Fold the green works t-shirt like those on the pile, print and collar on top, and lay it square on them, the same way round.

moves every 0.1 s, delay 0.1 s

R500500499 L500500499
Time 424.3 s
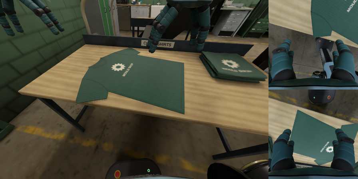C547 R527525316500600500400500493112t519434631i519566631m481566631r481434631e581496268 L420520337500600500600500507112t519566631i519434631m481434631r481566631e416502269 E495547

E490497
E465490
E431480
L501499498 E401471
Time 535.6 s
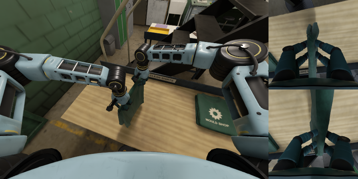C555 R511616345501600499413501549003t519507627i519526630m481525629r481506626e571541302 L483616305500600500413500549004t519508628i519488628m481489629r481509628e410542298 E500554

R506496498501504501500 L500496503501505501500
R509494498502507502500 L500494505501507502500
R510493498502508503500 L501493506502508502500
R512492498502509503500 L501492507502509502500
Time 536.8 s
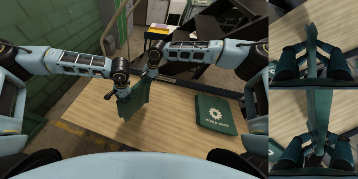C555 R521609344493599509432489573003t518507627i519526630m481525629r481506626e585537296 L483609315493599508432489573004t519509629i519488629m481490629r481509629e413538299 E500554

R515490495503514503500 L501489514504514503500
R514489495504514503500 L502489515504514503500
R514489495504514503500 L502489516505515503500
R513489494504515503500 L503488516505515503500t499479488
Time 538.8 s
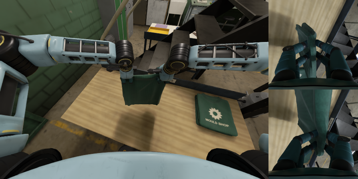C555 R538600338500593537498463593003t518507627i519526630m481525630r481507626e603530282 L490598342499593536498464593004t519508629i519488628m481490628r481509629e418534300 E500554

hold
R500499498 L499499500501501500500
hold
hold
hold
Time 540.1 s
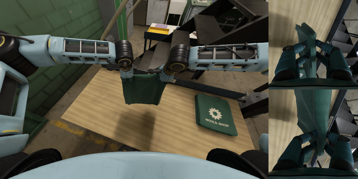C555 R539600338501593538501462593003t518507627i519526630m481525630r481507626e603530281 L490598343500593537501463593004t519508629i519488628m481490628r481509629e418534300 E500554

hold
hold
B500498499
B501493497
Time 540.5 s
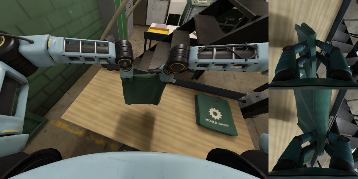C555 R539600338501593538501462593003t518507627i519526630m481525630r481507626e603530281 L490598343500593537501463593004t519508629i519488628m481490628r481509629e418534300 E500554

B502485494
B502477491
B503470488
B503464485
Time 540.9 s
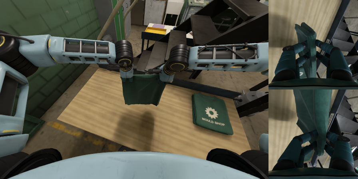C555 R539599338501593538501462593003t518507627i519526630m481525630r481507626e606530282 L491598343501593537501463593004t519508629i519488628m481490628r481509629e420534300 E500554

B504458483
B504453481
B505449479
B505445478
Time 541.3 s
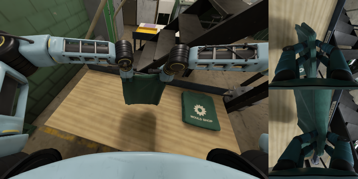C555 R539600338501593538501462593003t518507627i519526630m481525630r481507626e601530282 L490598343501593537501463593004t519508629i519488628m481490628r481509629e415534299 E500554

B505441477
B505439475
B505438474
B505437474
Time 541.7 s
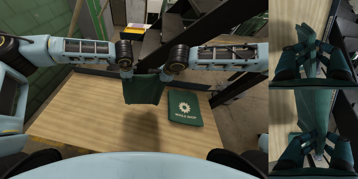C555 R539600338501593538501462593003t518507627i519526630m481525630r481507626e600530282 L490598343501593537501463593004t519508629i519488628m481490628r481509629e414534298 E500554

B505437475
B505438475
B505440476
B505443477
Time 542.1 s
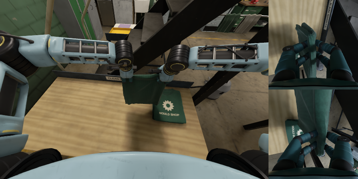C555 R539600338501593538501462593003t518507627i519526630m481525630r481507626e599530282 L490598342500593537501463593004t519508629i519488628m481490628r481509629e413534298 E500554

B505446478
B504450480
B504456482
B504462484
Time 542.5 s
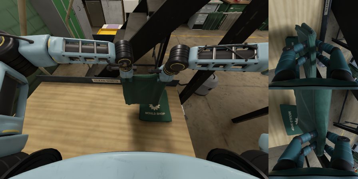C555 R538600338500593538501462593003t518507627i519526630m481525630r481507626e600530282 L490598342500593537501463593004t519508629i519488628m481490628r481509629e414534298 E500554

B503468487
B502474490
B502481492
B502488495
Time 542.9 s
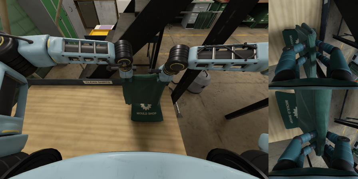C555 R538600338500593538501462593003t518507627i519526630m481525630r481507626e601530282 L489598343500593537501463593004t519508629i519488628m481490628r481509629e415534299 E500554

hold
hold
hold
hold
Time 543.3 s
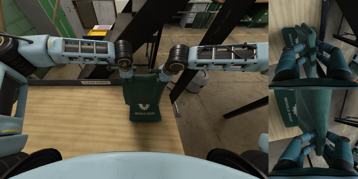C555 R538600338501593538501462593003t518507627i519526630m481525630r481507626e603530282 L490598343500593537501463593004t519508629i519488628m481490628r481509629e417534299 E500554

hold
hold
hold
hold
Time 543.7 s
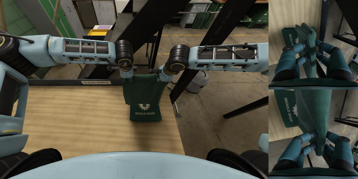C555 R539600338501593538501462593003t518507627i519526630m481525630r481507626e603530282 L490598343500593537501463593004t519508629i519488628m481490628r481509629e418534300 E500554

hold
hold
hold
hold
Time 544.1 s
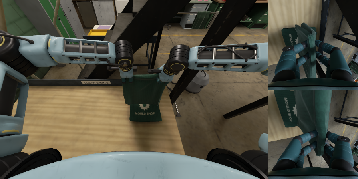C555 R539600338501593538501462593003t518507627i519526630m481525630r481507626e604530281 L490598343500593537501463593004t519508629i519488628m481490628r481509629e418534300 E500554

hold
hold
hold
hold
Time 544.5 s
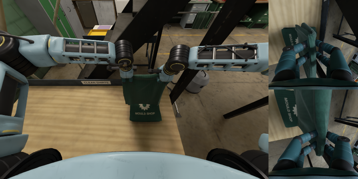C555 R539600338501593538501462593003t518507627i519526630m481525630r481507626e603530281 L490598343500593537501463593004t519508629i519488628m481490628r481509629e418534300 E500554

hold
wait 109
R500499503501500500500 L500499503501500500500
R501500508502500500500 L501500507502500500500
R501500512 L501500512
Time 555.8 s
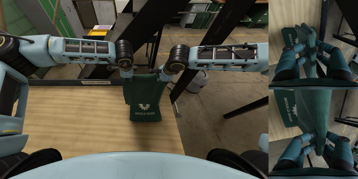C555 R539600339501592538501462592003t518507627i519526630m481525630r481507626e603530282 L490598343500593538501462593004t519508629i519488628m481490628r481509629e418534300 E500554

R502500515503500500500 L501500514503501500500
R502500517503500500500 L502499517504500500500
R502500519504500500500 L502499518504500500500
R502500520504500500500 L502499520504500500500
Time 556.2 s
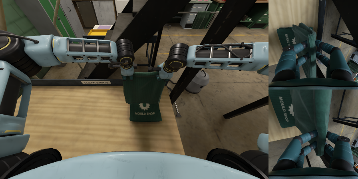C555 R540600344501591541501459591003t518507627i519526630m481525630r481507626e603531283 L491598349500591541501459591004t519508629i519488628m481490628r481509629e419535300 E500554

R502500522505500500500 L502499521504500500500
R502500523505500500500 L502500522505501500500
R502499524505500500500 L502500523505501500500
R503499525505500500500e492501507 L502500525505500500500
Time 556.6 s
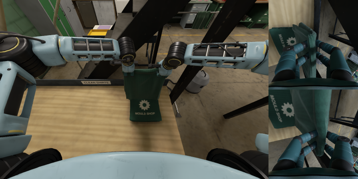C555 R540600352501589545501455589003t518507627i519526630m481525630r481507626e601532284 L492598356500590544501456590004t519508629i519488628m481490628r481509629e422536301 E500554

R503500525505500500500e492501507 L503499525505500500500
R503500526505500500500e492502507 L503499526506500500500
R503500526505500500500e491504508 L503499526506500500500
R503500527506500500500e492506508 L503500526506500500500
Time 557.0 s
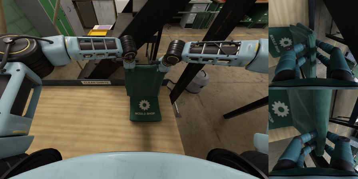C555 R542601360501587549500451587003t518507627i519526630m481525630r481507626e599532286 L493598364500588548500452588004t519508629i519488628m481490628r481510629e426537302 E500554

R503500527506500500500e491504508 L503499526506500500500
R503500527506500500500 L502499526506500500500
R503500526505500500500 L502499525506500500500
R502500525505500500500 L502500524505500500500
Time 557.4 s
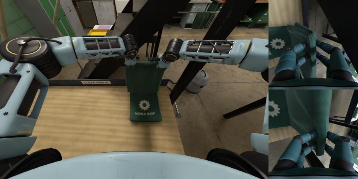C555 R543601371501584554500446584003t518507627i519526630m481525630r481507626e596534289 L495598375500584554500446584004t519508629i519489628m481491628r481510629e430539303 E500554

R502500525505500500500 L502500524505501500500
R502499524505500500500 L502499524505500500500
R503499523505500501500 L502499523505500500500
R503500522505500500500 L502499521505500500500
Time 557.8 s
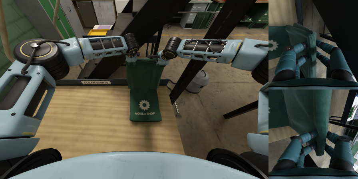C555 R544601380501581558500442581003t518507626i519526630m481525630r481507626e593536291 L496599383500581558500442581004t519509629i519489628m481491628r481510629e435541304 E500554

R502500521505500500500 L502499519505500500500
R502500519504500500500 L502499518505500500500
R502499517504500500500 L501499516504500500500
R501499515504500500500 L501499514504500500500
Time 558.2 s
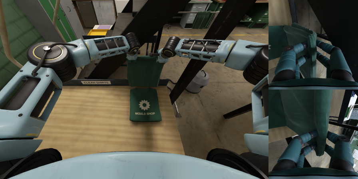C555 R545601386500579561500439579003t518507626i519526630m481525630r481507626e590538293 L496599390500579561500439579004t519509629i519489628m481491628r481510629e440544304 E500554

R501499512e491503505 L500499512
R500499508e492501504 L500499507
L499499503
R500498500501500500500
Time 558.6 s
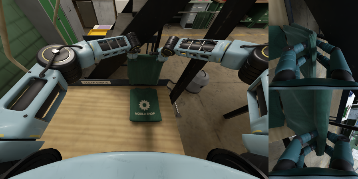C555 R546602391500577564500436577003t518507626i519526630m481525630r481507626e588539295 L497599395500577564500436577004t519509629i519489628m481491628r481510629e444546304 E500554

L499499498501501500500
hold
L499499498501500500500
hold
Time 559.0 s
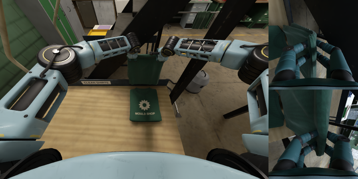C555 R546602392500577564500436577003t518507626i519526630m481525630r481507626e588539295 L497599395500577564500436577004t519509629i519489628m481491628r481510629e444546304 E500554

hold
hold
hold
R499499498
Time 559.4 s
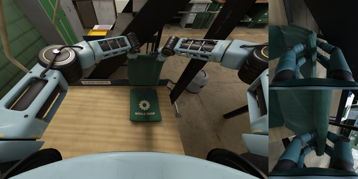C555 R546602392500577564500436577003t518507626i519526630m481525630r481507626e588539295 L497599395500577564500436577004t519509629i519489628m481491628r481510629e444546304 E500554

hold
hold
hold
hold
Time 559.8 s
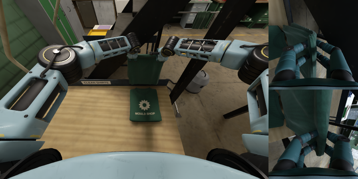C555 R546602392500577564500436577003t518507626i519526630m481525630r481507626e588539295 L497599395500577564500436577004t519509629i519489628m481491628r481510629e444546304 E500554

hold
hold
hold
hold
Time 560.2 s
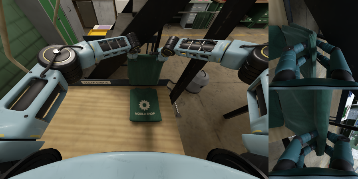C555 R546602392500577564500436577003t518507626i519526630m481525630r481507626e588539295 L497599395500577564500436577004t519509629i519489628m481491628r481510629e444546304 E500554

hold
hold
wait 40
R499501498 L499501497
R499507498e498510501 L499507497e503509500
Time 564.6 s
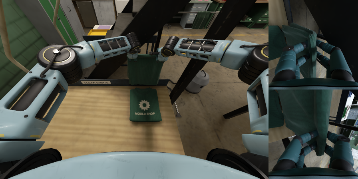C555 R546602392500577564500436577003t518507626i519526630m481525630r481507626e588539295 L497599395500577564500436577004t519509629i519489628m481491628r481510629e444546304 E500554

R499517498e498519501 L499517498e503518500
R499526498e497526502 L499526498e504526500
R499529499e497529502 L499529499e503529500
R499527499e497527502 L499527498e503528500
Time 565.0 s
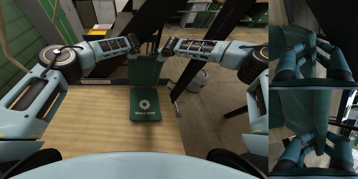C555 R546603392500577564500436577003t518507626i519526630m481525630r481507626e588540295 L497600395500577564500436577004t519509629i519489628m481491628r481510629e444546305 E500554

R499523498e498525501 L499522498e502526500
R499521497e498524501 L499521497e502525500
R499520497e498525501 L499520497e503524500
R500516498e498523500 L499516498e502523500
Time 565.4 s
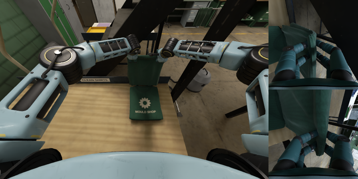C555 R546604392500577564500436577003t518507626i519526630m481525630r481507626e588541295 L497601395500577564500436577004t519509629i519489628m481491628r481510629e444547304 E500554

hold
hold
hold
hold
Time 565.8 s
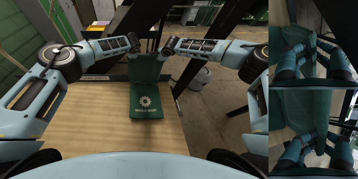C555 R546601392500577564500436577003t518507626i519526630m481525630r481507626e588539295 L497599395500577564500436577004t519509629i519489628m481491628r481510629e444545304 E500554

hold
hold
R499502495 L499502494
R500504491 L500504491
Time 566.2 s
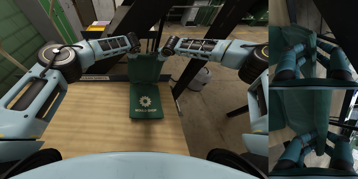C555 R546601392500577564500436577003t518507626i519526630m481525630r481507626e588539295 L497598395500577564500436577004t519509629i519489628m481491628r481510629e444545304 E500554

R501505487 L500505487
R501505485501500501500 L500506484
R501506483 L500506482
R500506481 L500506481
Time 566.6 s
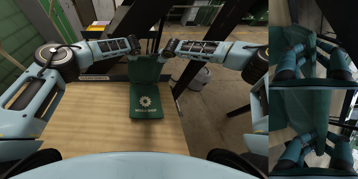C555 R546603389500576564500436576003t518507626i519526630m481525630r481507626e590539294 L498600392500576564500436576004t519509629i519489628m481491628r481510629e442545304 E500554

R500506479 L499506479
R500506478 L499506478
R499506477 L499506476
R499507476 L499507476
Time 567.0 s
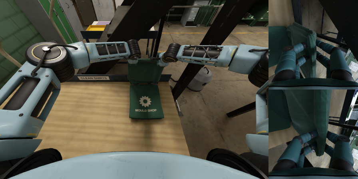C555 R547605383500576565500435576003t518507626i519526630m481525630r481507626e594539291 L498603386500576565500435576004t519509629i519489628m481491628r481510629e438544304 E500554

R499508476e508498494 L499508476
R500509476 L499509477
R500511478 L499512478
R500514479 L499514479
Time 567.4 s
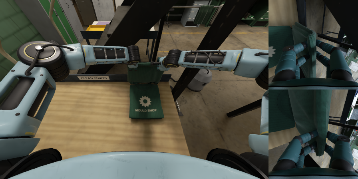C555 R546608376500576565500435576003t518507626i519526630m481525630r481507626e598539289 L498605380500576565500435576004t519509629i519489628m481491628r481510629e434543304 E500554

R499515480499500500500 L500515479
R499515480 L500515480
R499515481 L499515481
R499515481 L499515482e498504500
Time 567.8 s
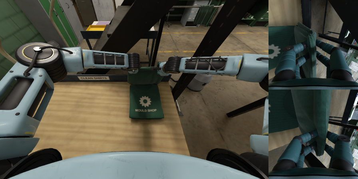C555 R547613369500576565500435576003t518507626i519526630m481525630r481507626e600541287 L498610372500576565500435576004t519509629i519489628m481491628r481510629e432544304 E500554

R500514482 L499514482e499502500
R500513483 L499513483
R500512484 L499512484
R499511485 L499511485
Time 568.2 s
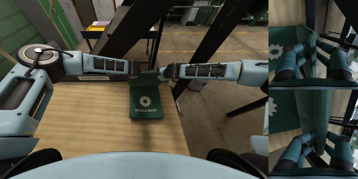C555 R547618364500577564500436577003t518507626i519526630m481525630r481507626e602543286 L498615367500576565500435576004t519509629i519489628m481491628r481510629e431545304 E500554

R499510487 L500510487
R499508489 L500508489
R499505492 L499505492
L499503495
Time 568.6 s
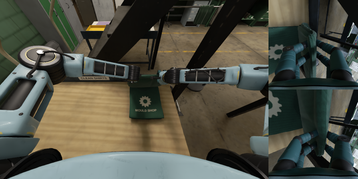C555 R547622360500577564500436577003t518507626i519526630m481525630r481507626e603545285 L498619363500576565500435576004t519509629i519489628m481491628r481510629e431546304 E500554

hold
hold
hold
hold
hold
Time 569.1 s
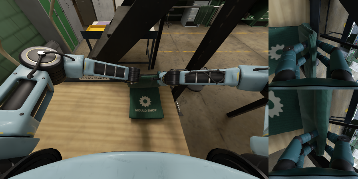C555 R546623359500577564500436577003t518507626i519526630m481525630r481507626e604545285 L498620362500577564500436577004t519509629i519489628m481491628r481510629e431547304 E500554

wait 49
R499500498 L499500498
R499503495 L499503494
R500507491 L499506490
R500510487 L499510487
R500513484e500506500 L500512485
R500515482 L500515483
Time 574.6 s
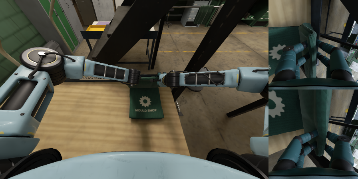C555 R547624357500577564500436577003t518507626i519526630m481525630r481507626e604547285 L498622360500576564500436576004t519509629i519489628m481491628r481510629e431548304 E500554

R500516481e504512497 L500516481
R500517480e505518495 L500518479e501507501
R499518479 L499519478
R500520477 L500520477
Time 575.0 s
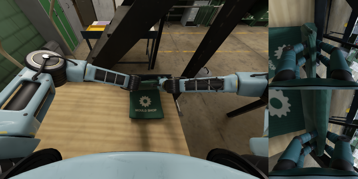C555 R547630351500577564500436577003t518507626i519526630m481525630r481507626e605550284 L498627354500576564500436576004t519509629i519489628m481491628r481510629e431550305 E500554

R500521476 L500520477
R500521476 L500521476
R499522475 L499522475
R499522475 L499523475
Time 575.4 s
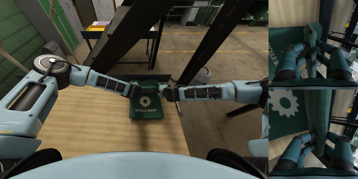C555 R547636345500576564500436576003t518507626i519526630m481525630r481507626e607555282 L498633348500576564500436576004t519509629i519489628m481491628r481510629e432554305 E500554

R499523474 L499523474500501500500
R500523474e503521493 L499523474e506512499
R500523474 L500522474
R500522474 L500522474
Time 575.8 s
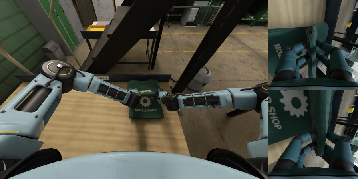C555 R547645336500577564500436577003t518507626i519526630m481525630r481507626e608561281 L498642339500576564500436576004t519509629i519489628m481491628r481510629e433559304 E500554

R500522474 L500522474
R499522474 L499522474
R499521474 L500521475
R499520475e500519491 L499520476
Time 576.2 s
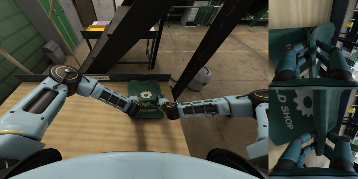C555 R547652328500576564500436576003t518507626i519526630m481525630r481507626e608566278 L498649331500576564500436576004t519509629i519489628m481491628r481510629e435564304 E500554

R499519476e500519491 L499520477
R500519478 L500518478
R500518479 L500518479
R500516481 L500516481
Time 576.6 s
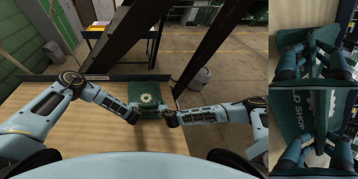C555 R547659320500577564500436577003t518507626i519526630m481525630r481507626e608572276 L498656323500576564500436576004t519509629i519489628m481491628r481510629e438569303 E500554

R499515482 L499515482
R499513484 L499513484
R499511486 L499512486
R500507490 L499508490
